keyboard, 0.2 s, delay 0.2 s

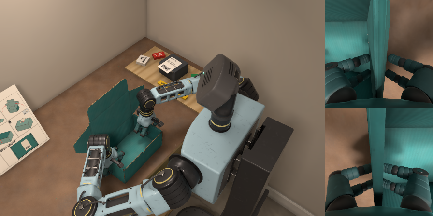R -49 1270 996, 0 100 0, -61 0 -79, 5, tips 19 -12 107, 19 10 107, -19 9 107, -19 -11 108. L -192 1273 805, 12 98 15, -59 19 -78, 30, tips 19 24 111, 19 -23 111, -19 -23 111, -19 21 110. Base. Camera 1311, 1 74 67, 100 -2 0

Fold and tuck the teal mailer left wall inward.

R> x5 L> f2 s1 k2 j1 x22 thumb 0 -3 -2 index 0 3 -1 middle 0 3 -1 ring 0 -3 -2
